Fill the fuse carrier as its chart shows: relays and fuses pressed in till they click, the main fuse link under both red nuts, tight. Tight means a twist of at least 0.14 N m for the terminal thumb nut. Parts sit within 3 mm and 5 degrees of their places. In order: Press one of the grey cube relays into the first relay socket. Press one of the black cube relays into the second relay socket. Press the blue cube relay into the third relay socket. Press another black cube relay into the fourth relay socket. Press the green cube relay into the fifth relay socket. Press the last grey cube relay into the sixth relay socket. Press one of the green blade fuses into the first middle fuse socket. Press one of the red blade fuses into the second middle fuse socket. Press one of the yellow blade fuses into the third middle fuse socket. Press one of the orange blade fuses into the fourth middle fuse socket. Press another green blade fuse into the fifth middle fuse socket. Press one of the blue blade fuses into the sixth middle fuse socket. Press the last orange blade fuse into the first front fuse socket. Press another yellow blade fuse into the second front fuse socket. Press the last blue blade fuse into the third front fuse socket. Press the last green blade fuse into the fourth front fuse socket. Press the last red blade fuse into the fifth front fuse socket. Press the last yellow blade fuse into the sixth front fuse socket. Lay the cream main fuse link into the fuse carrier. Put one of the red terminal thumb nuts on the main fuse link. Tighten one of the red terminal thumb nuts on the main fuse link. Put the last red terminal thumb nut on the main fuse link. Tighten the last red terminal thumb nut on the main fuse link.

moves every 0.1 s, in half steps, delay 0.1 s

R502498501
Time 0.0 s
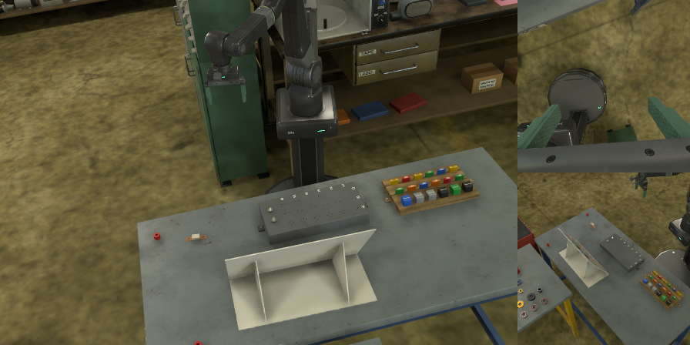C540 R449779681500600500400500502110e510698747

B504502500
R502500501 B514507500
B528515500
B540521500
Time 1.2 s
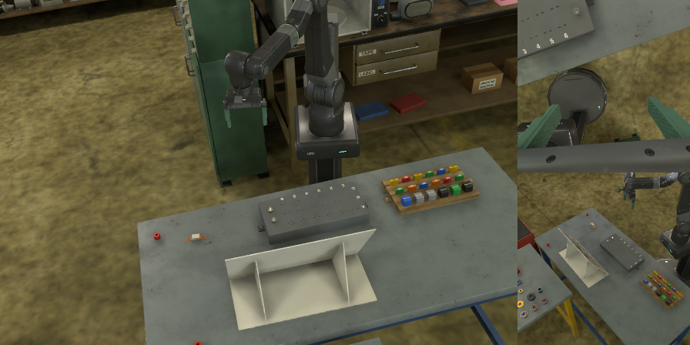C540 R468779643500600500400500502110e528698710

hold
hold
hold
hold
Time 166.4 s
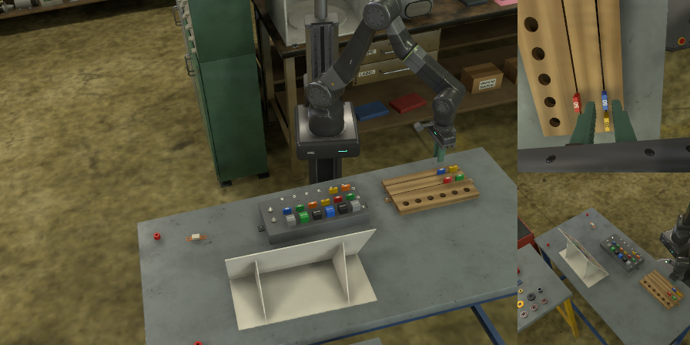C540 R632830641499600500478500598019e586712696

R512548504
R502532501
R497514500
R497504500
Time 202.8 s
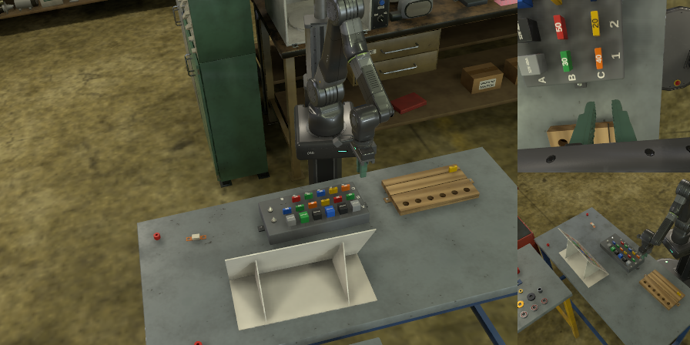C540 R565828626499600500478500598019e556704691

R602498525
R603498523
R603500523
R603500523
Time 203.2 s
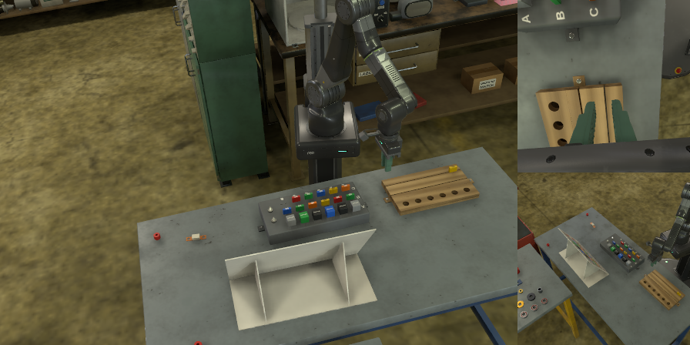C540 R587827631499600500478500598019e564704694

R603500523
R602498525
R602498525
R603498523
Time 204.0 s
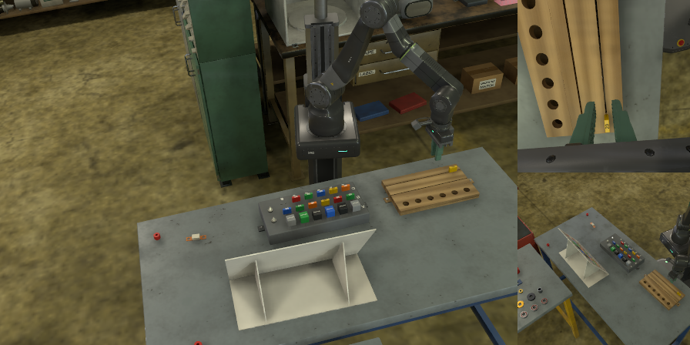C540 R632828642499600500478500598019e585711696

R567542515
R536554508
R512548504
R502532501
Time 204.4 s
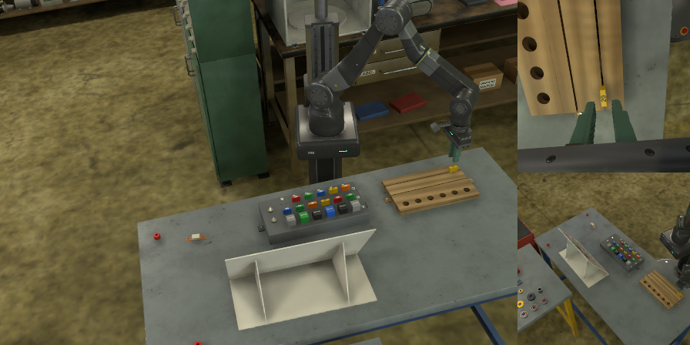C540 R647836645499600500478500598019e596718695

R497516500
hold
hold
hold
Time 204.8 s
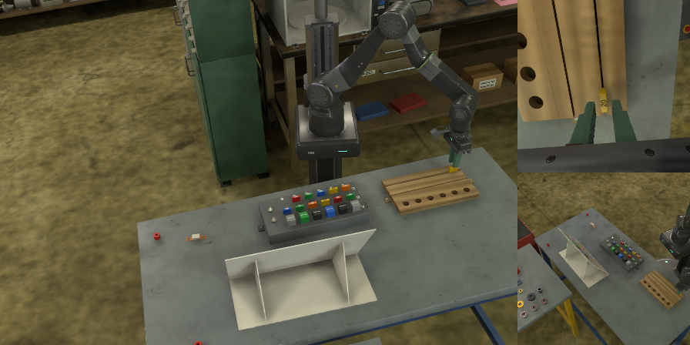C540 R647841645500600500478500598019e598720694

hold
hold
R496498502
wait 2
R497498500
hold
R497500500
R499508502
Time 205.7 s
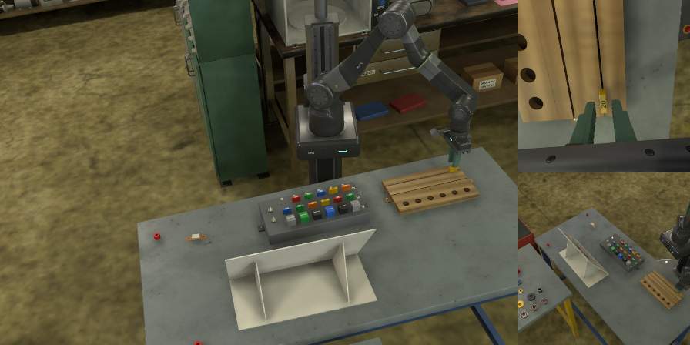C540 R647840645500600500478500598019e598719694

R499518502
R499524502
R497524500
R498520499
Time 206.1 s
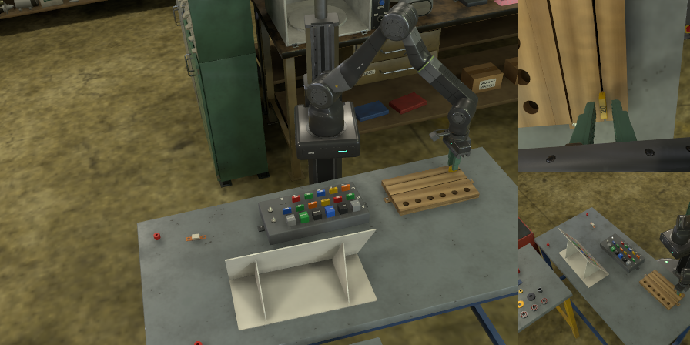C540 R647845645500600500478500598019e600721693

R500516500
R499510502
hold
hold
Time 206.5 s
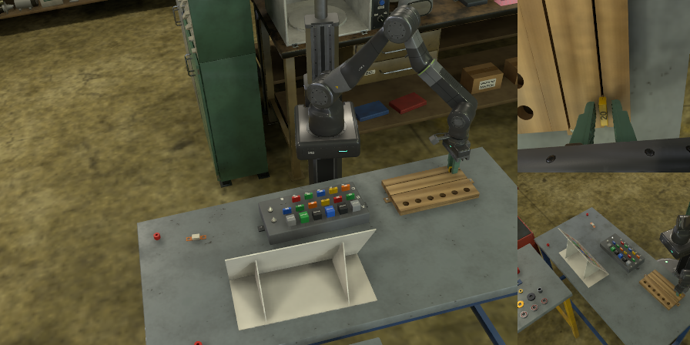C540 R647848645500600500478500598019e602723692

R497498500500500500480
hold
hold
hold
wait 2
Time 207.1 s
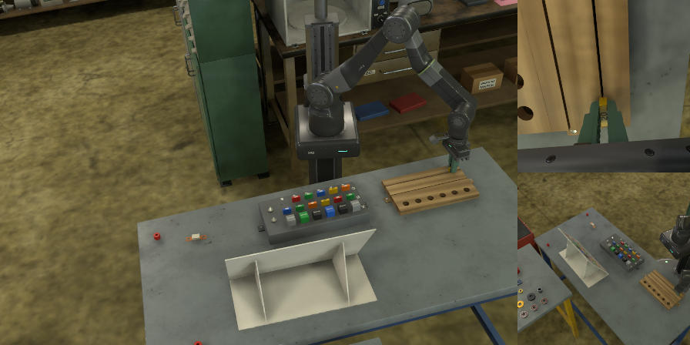C540 R647848645500600500478500598008e602723692

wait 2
R499480502
R499460502
R497436500
R491422499
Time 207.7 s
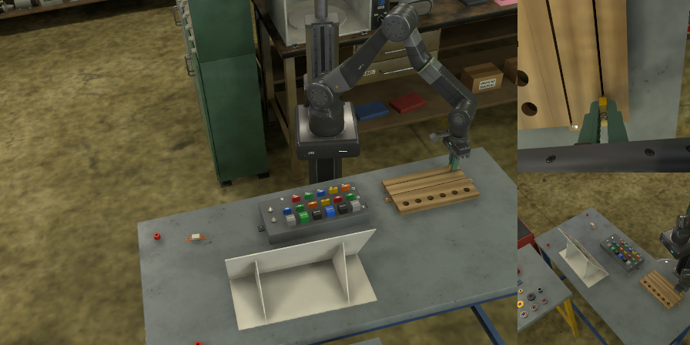C540 R647844645500600500478500598007e600721693

R461424492
R427440486
R403466481
R393486479
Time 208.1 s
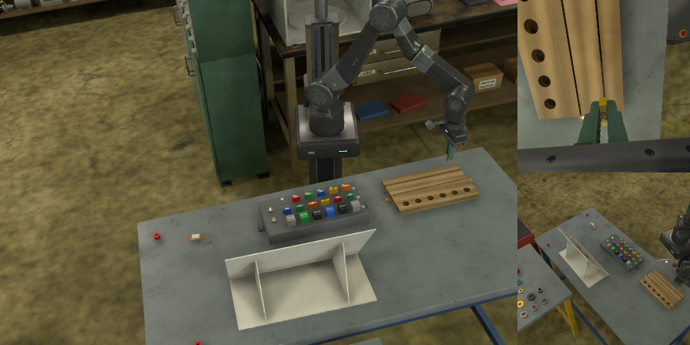C540 R639829643500600500478500598007e589713696

R391498478
R392498476
R391498478
R390498476
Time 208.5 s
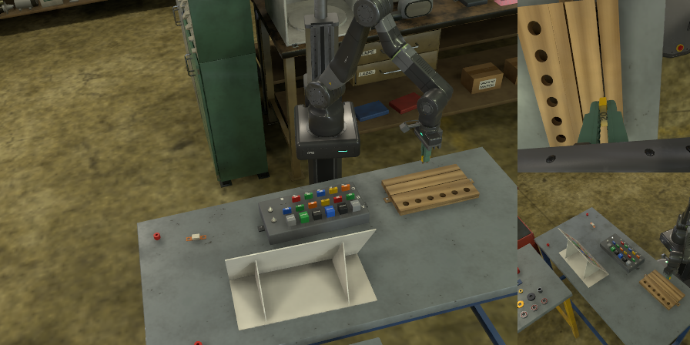C540 R619828639500600500478500598007e577708696

R390500476
R391500475
R390500476
R391498478
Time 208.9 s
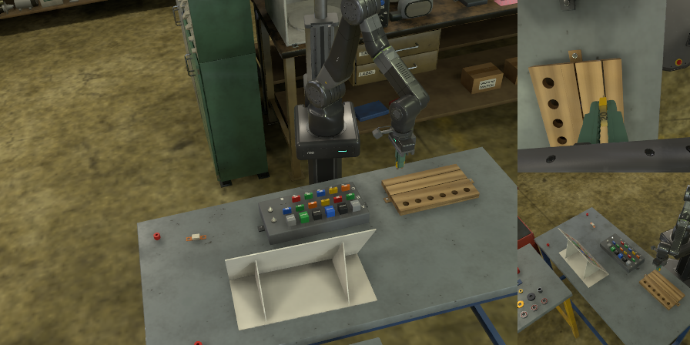C540 R593828633500600500478500598007e567705694

R391498478
R391498478
R390498476
R391498475
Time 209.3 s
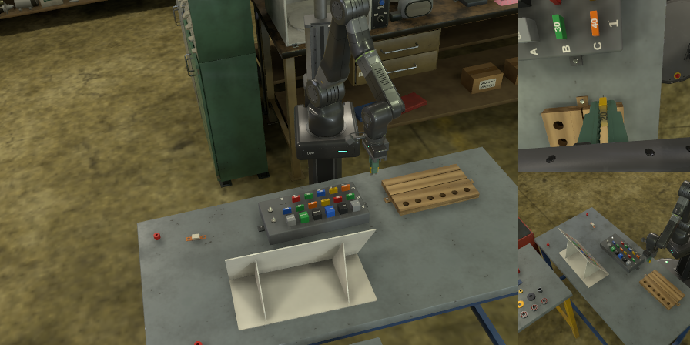C540 R570827628500600501478500598007e558704692

R391500475
R392500476
R391498478
R390498476
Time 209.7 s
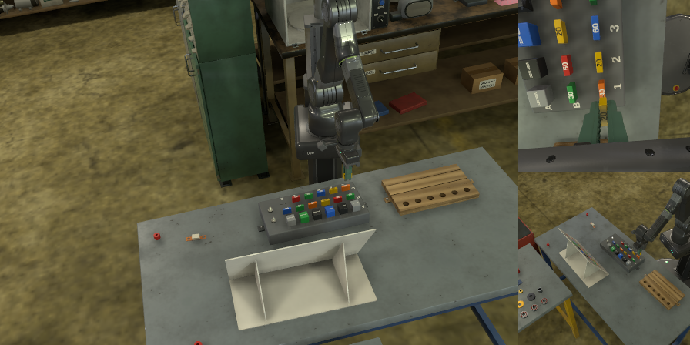C540 R547828622501600500478500598007e549704688

R391500475
R392500476
R392498476
R392500476
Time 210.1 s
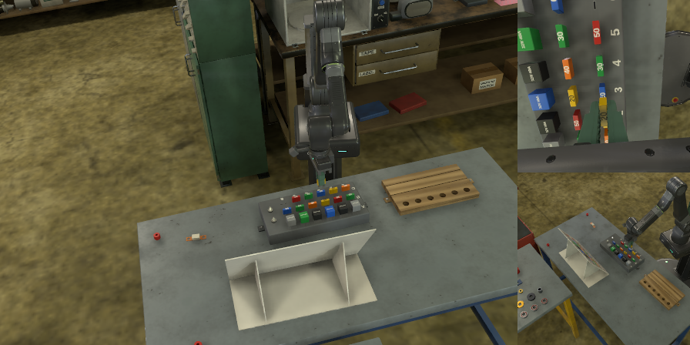C540 R523827617501600500478500598007e540706683

R392502476
R396508478
R417522483
R440536488
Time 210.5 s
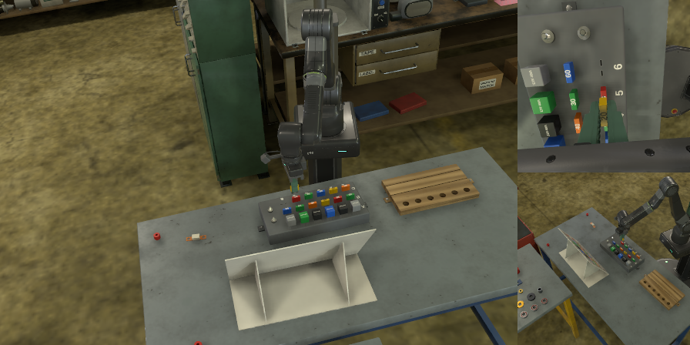C540 R500828611501600500478500598007e530710676

R470536494
R491528499
R500514503
hold
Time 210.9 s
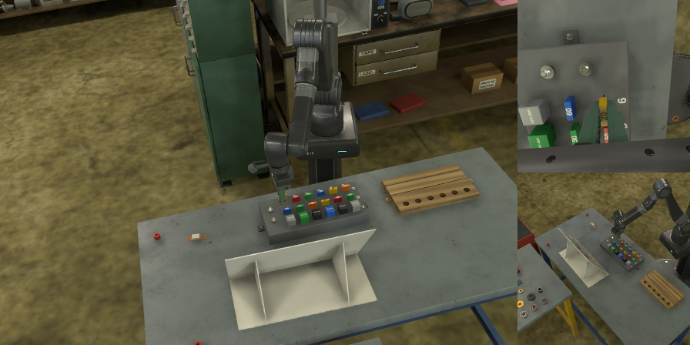C540 R492836609500600500478500598007e525715670

hold
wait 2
R503498502
R506498502
hold
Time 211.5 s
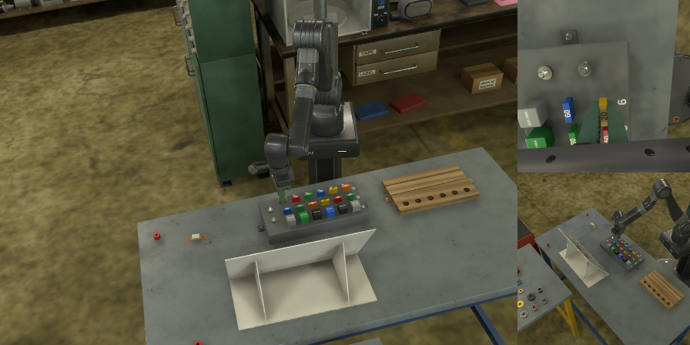C540 R492836610500600500478500598007e525715670

hold
hold
R500502503
R500506503
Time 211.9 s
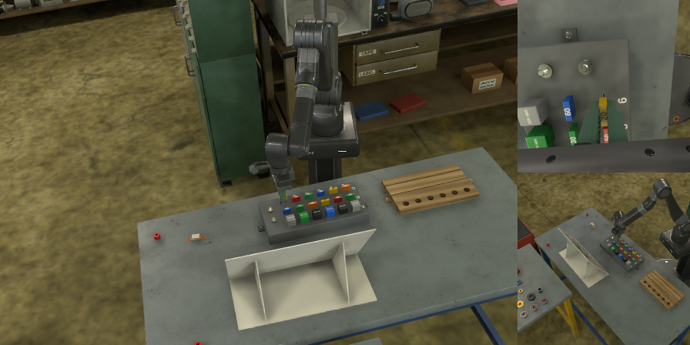C540 R493836610500600500478500598007e525715670

R500508503
R502506501
R502506501
R502506504
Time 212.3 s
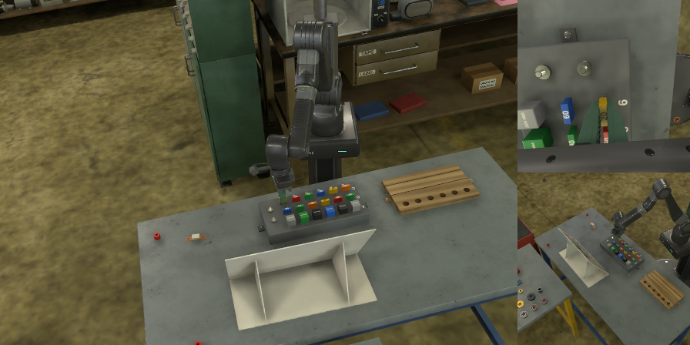C540 R493838610500600500478500598007e525715669

R500506503
hold
hold
R500510503
R499516502
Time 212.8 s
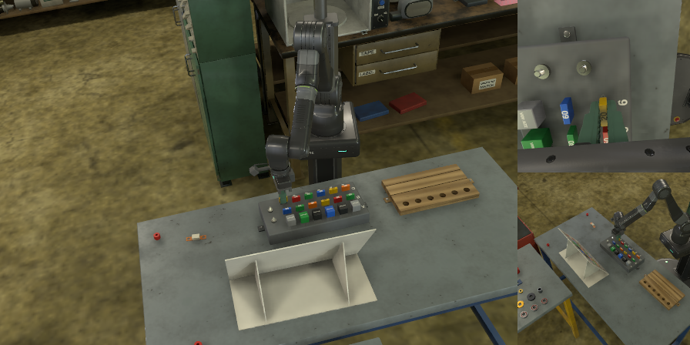C540 R493838610500600500478500598007e525716669

R499518502
R499516502
R499518502
R499516502
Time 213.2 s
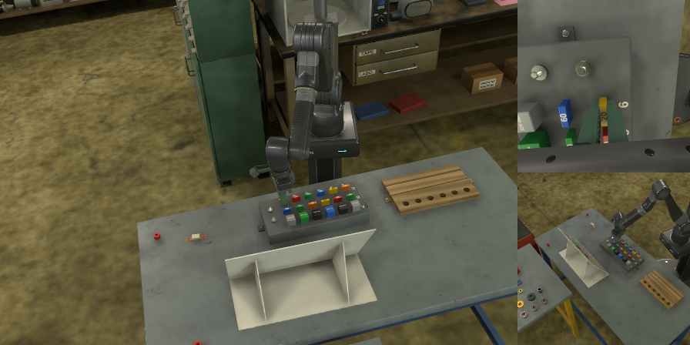C540 R493840610500600500478500598007e524716667

R499512502
R499510502
R499504502
R499496502
hold
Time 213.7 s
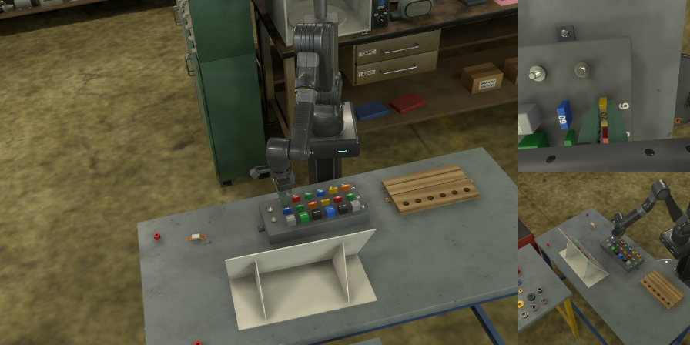C540 R493841610500600500478500598007e524717667

hold
R499496502499500502514
R499496502500500500512
hold
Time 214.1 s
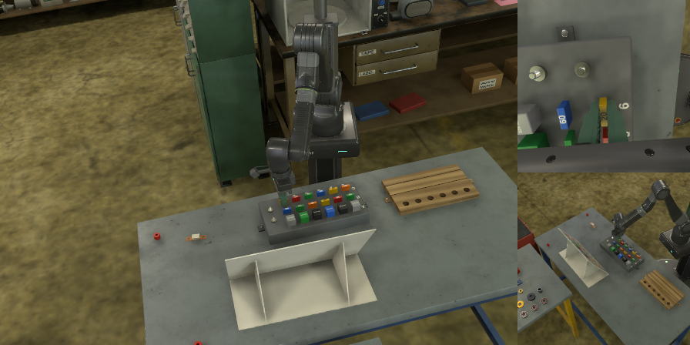C540 R493841610500600500478500598007e525717667

hold
hold
R502498501
hold
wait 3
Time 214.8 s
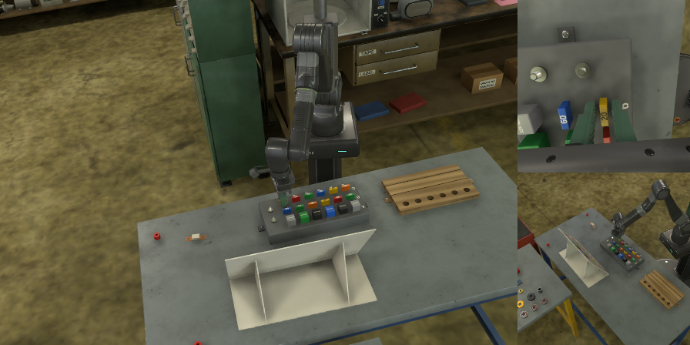C540 R493840610500600501478500598019e524717667

hold
R500478503
R500456503
R500442503
R502440501
R502438501
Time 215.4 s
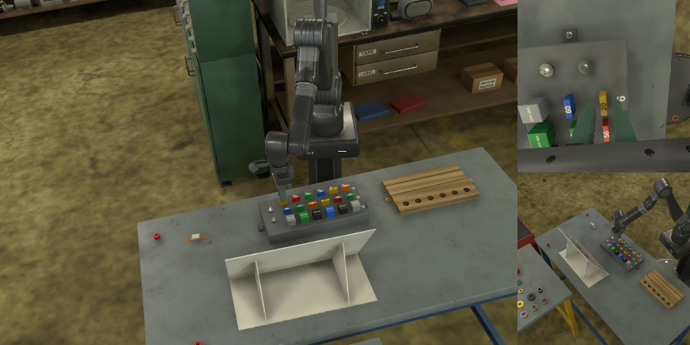C540 R493833610500600500478500598019e526714672

R502442501
R502464501
hold
hold
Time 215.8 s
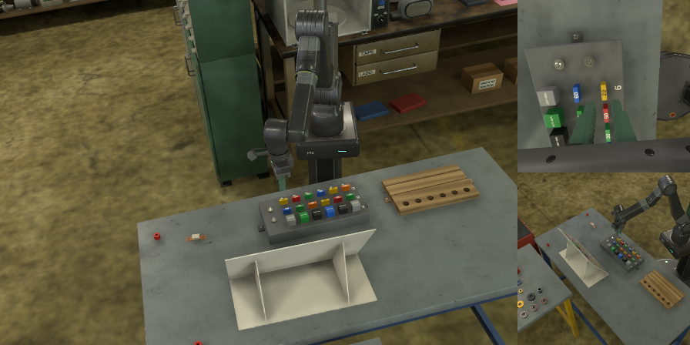C540 R493822610500600500478500598019e527710677

hold
R500498503
hold
R499498504
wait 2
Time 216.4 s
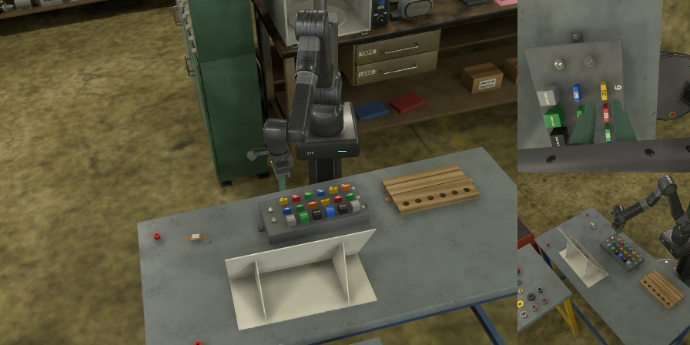C540 R493822609500600501478500598019e527710677

hold
hold
B501496500
B504489500
B507480500
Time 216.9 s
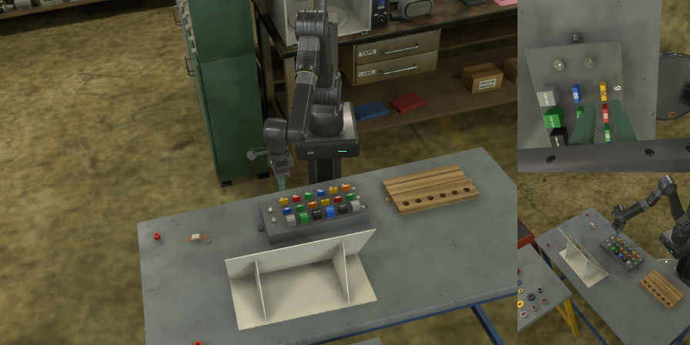C540 R492822610500600500478500598019e526710677

B510473500
B513466500
B515459500
B517452501
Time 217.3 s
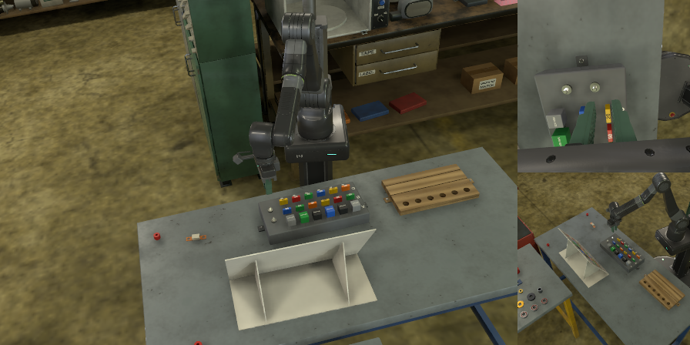C540 R479822605500600500478500598019e516710673

B519447501
B521443500
B522439500
B523436501
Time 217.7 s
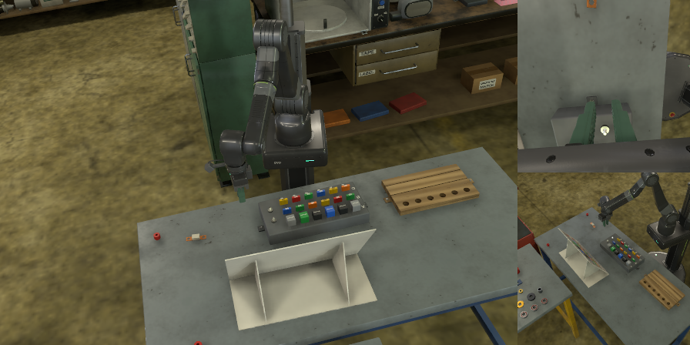C540 R459822598500600500478500598019e493710666

B524433501
B525432500
B525433500
B524434501
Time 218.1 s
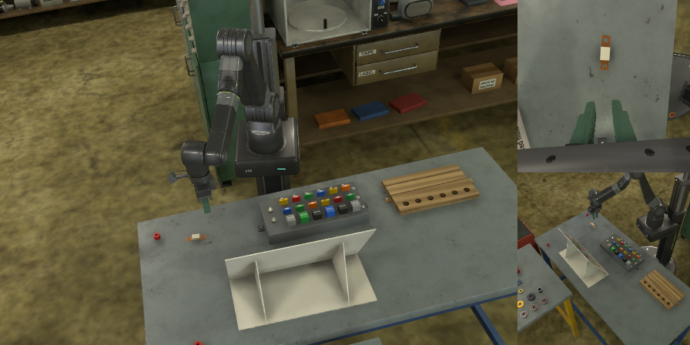C540 R427822587500600501478500598019e465710656

B523436501
B522439500
B521442500
B519447500
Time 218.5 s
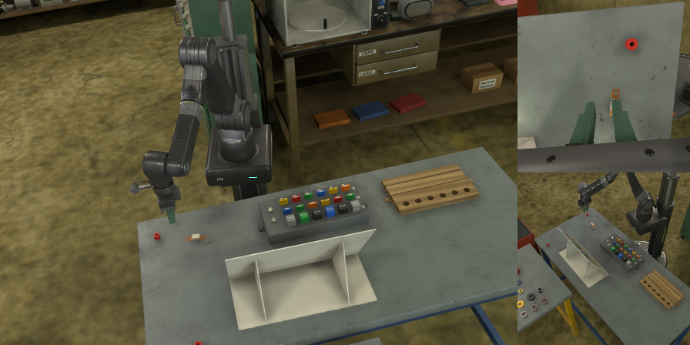C540 R399822578500600501478500598019e437710647

B517452500
B515459500
B513466501
B510473501
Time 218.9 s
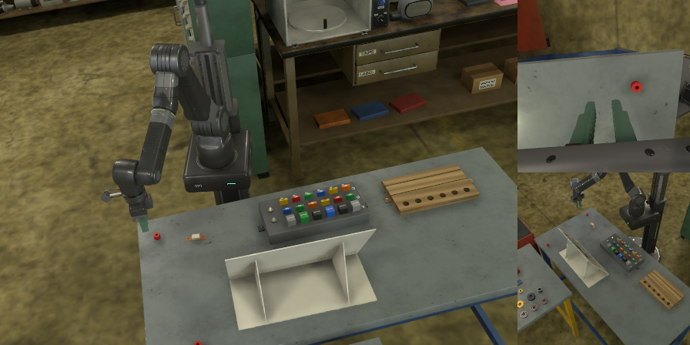C540 R381822572500600501478500598019e416710640

B507480500
B504488500
hold
hold
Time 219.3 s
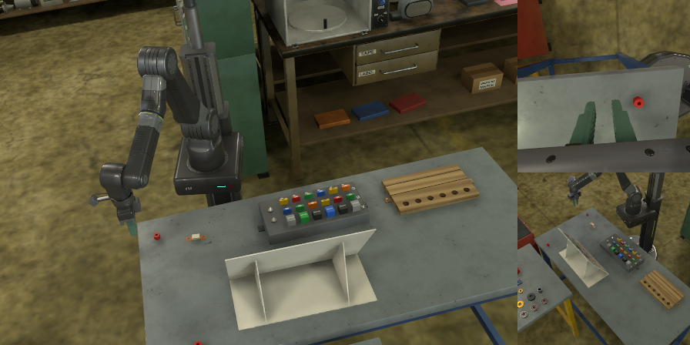C540 R372822569500600501478500597019e407710637

R522500510499500502514 B500500500
R541504519
R564508528500504500500
R582510536500508500500
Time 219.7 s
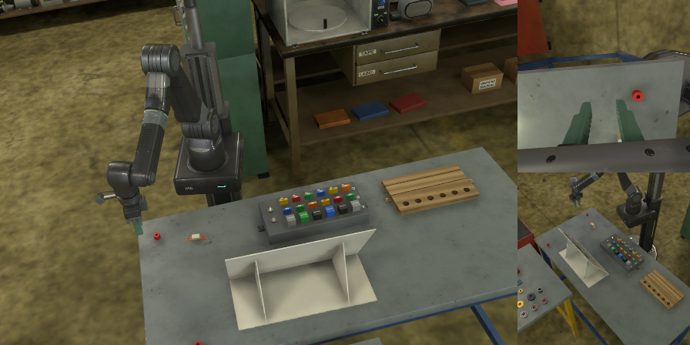C540 R378823571500600500478500598033e409709638

R591510537498508499500
R590510539498508499500
R589510540500508500500
R589512540500508500500
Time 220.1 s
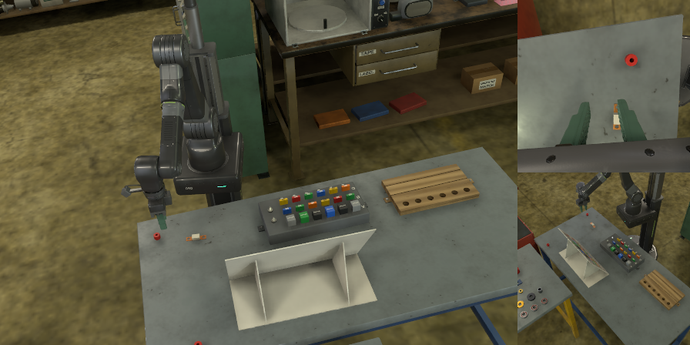C540 R395825578500600500483500599033e417705644

R584526537500508500500
R575540533501510498500
R551554521501510498500
R524562512498508499500
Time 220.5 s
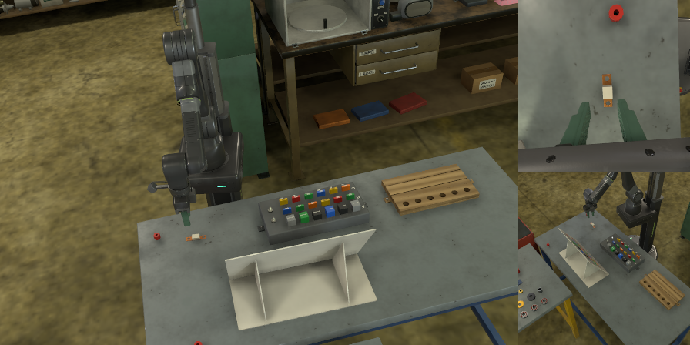C540 R414832586499600500491500600033e424704648

R507552505
R502534501
R500516503501500498500
hold
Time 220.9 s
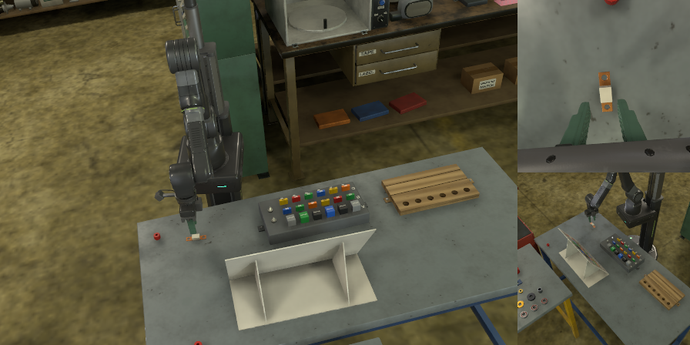C540 R416841587499600500494500600033e426707640

hold
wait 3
R498500499
hold
hold
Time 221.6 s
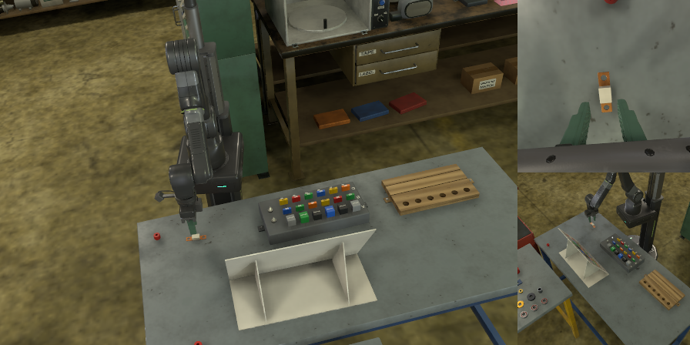C540 R416842587500600500494500600033e426708639

hold
R500510503
R501522506
R501530506
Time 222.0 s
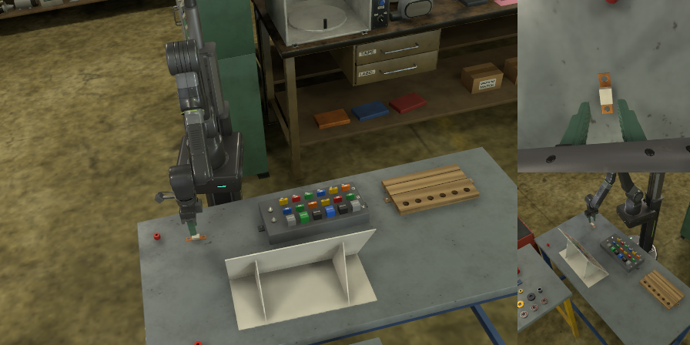C540 R416843587500600500494500600033e426708638

R501530506500498500500
R499528504
R499526502
R499524502
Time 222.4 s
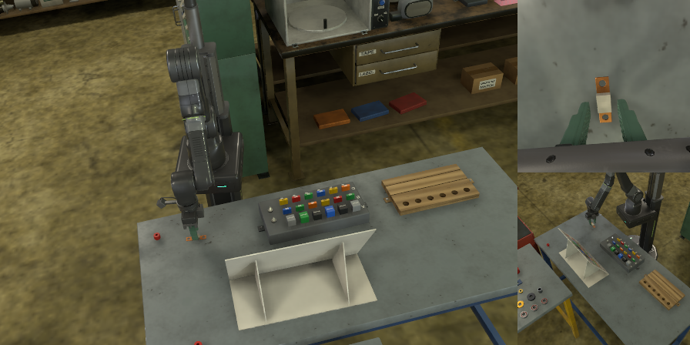C540 R416850588500600500493500600033e427711633

R500518503
R500510503
hold
hold
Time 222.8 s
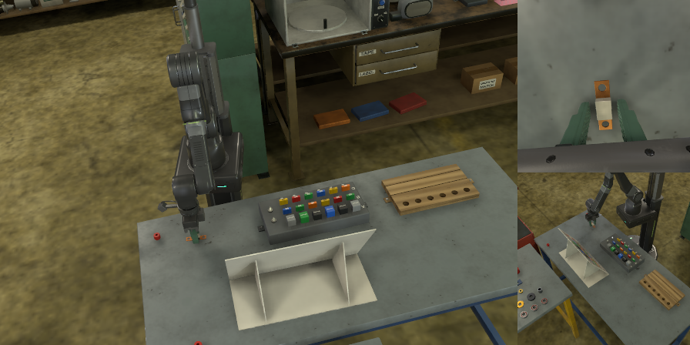C540 R416854588500600500493500600033e427713630

hold
R499498502500500500466
hold
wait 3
R500500503
